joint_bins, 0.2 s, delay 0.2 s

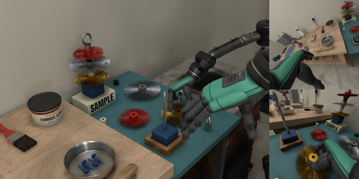R joints 95 78 -86 126 81 -37 49, 498 -144 31, -10 52 -85, 98 19 1, 16, tips 16 25 124, 15 68 125, 6 44 67, -10 40 60, -21 40 54. L joints 168 83 -87 103 100 -116 23, 361 403 385, 0 0 -100, -100 0 0, 96, tips 15 12 123, 21 -106 124, 4 -106 125, -13 -107 122, -28 -104 102. Torso joints 132. Base. Camera 379 930 793, 22 -82 -52, -97 -23 -5

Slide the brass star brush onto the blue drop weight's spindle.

140 118 144 119 162 106 105 4 128 128 128 128 128 128 128 128 128 128 128 128 128 128 128 128 128 128 128 128 128 128 255 128 128 128 128 128 128 128 128 128 128 128 128 128 128 128 128 128 128 128
